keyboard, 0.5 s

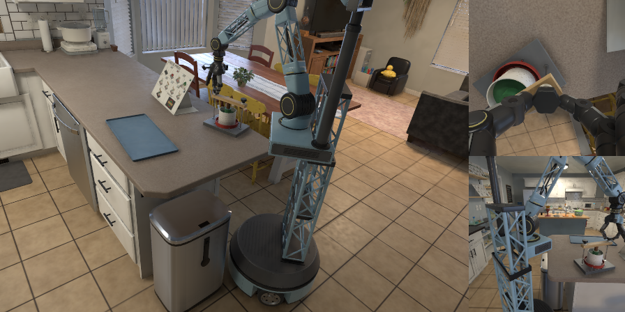R -49 684 1902, -1 100 0, -35 0 94, 31, tips 0 -30 176, 30 103 173, 0 25 178, -30 95 176. Base. Camera 923, 5 52 85, 100 -10 0

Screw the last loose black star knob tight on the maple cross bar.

> d1 e49 x15
